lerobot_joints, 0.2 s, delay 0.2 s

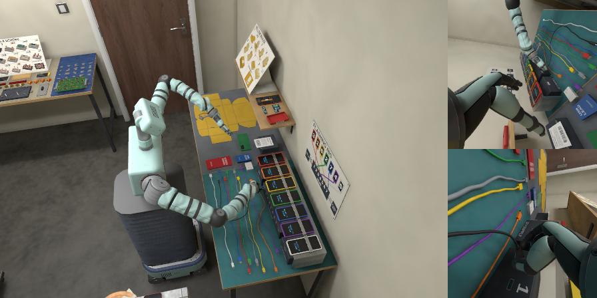R joints 63 41 -76 75 87 -23 -55, 602 -83 40, 60 1 -80, -1 100 1, 2, tips 15 27 91, 16 45 92, 5 38 53. L joints 66 94 -63 127 95 -27 -27, 471 219 275, 59 -4 -81, -18 97 -17, 81, tips 13 10 103, 18 -89 104, 3 -90 105. Torso joints 280. Base. Camera 242 -1133 1635, 10 66 -75, 98 -19 -3
{"right_j1.pos": 63.4, "right_j2.pos": 40.6, "right_j3.pos": -75.5, "right_j4.pos": 75.1, "right_j5.pos": 86.6, "right_j6.pos": -23.0, "right_j7.pos": -54.5, "right_grip.pos": 2, "right_thumb_x.pos": 14.7, "right_thumb_y.pos": 26.7, "right_thumb_z.pos": 90.8, "right_index_x.pos": 15.9, "right_index_y.pos": 44.7, "right_index_z.pos": 92.3, "right_middle_x.pos": 5.4, "right_middle_y.pos": 37.9, "right_middle_z.pos": 53.1, "left_j1.pos": 66.1, "left_j2.pos": 93.7, "left_j3.pos": -62.7, "left_j4.pos": 127.3, "left_j5.pos": 94.7, "left_j6.pos": -26.5, "left_j7.pos": -26.9, "left_grip.pos": 100, "left_thumb_x.pos": 12.7, "left_thumb_y.pos": 10.3, "left_thumb_z.pos": 103.3, "left_index_x.pos": 17.8, "left_index_y.pos": -89.0, "left_index_z.pos": 104.3, "left_middle_x.pos": 3.4, "left_middle_y.pos": -89.5, "left_middle_z.pos": 105.2, "t1.pos": 279.9, "forward.pos": 0.0, "left.pos": 0.0, "turn_left.pos": 0.0}

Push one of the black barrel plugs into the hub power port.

{"right_j1.pos": 63.7, "right_j2.pos": 40.4, "right_j3.pos": -75.7, "right_j4.pos": 74.8, "right_j5.pos": 86.4, "right_j6.pos": -23.8, "right_j7.pos": -53.0, "right_grip.pos": 0, "right_thumb_x.pos": 15.0, "right_thumb_y.pos": 30.8, "right_thumb_z.pos": 89.5, "right_index_x.pos": 16.6, "right_index_y.pos": 40.7, "right_index_z.pos": 90.1, "right_middle_x.pos": 5.4, "right_middle_y.pos": 37.1, "right_middle_z.pos": 53.9, "left_j1.pos": 66.1, "left_j2.pos": 93.7, "left_j3.pos": -62.7, "left_j4.pos": 127.3, "left_j5.pos": 94.8, "left_j6.pos": -26.5, "left_j7.pos": -26.9, "left_grip.pos": 100, "left_thumb_x.pos": 12.7, "left_thumb_y.pos": 10.3, "left_thumb_z.pos": 103.3, "left_index_x.pos": 17.8, "left_index_y.pos": -89.0, "left_index_z.pos": 104.3, "left_middle_x.pos": 3.4, "left_middle_y.pos": -89.5, "left_middle_z.pos": 105.2, "t1.pos": 279.9, "forward.pos": 0.0, "left.pos": 0.0, "turn_left.pos": 0.0}
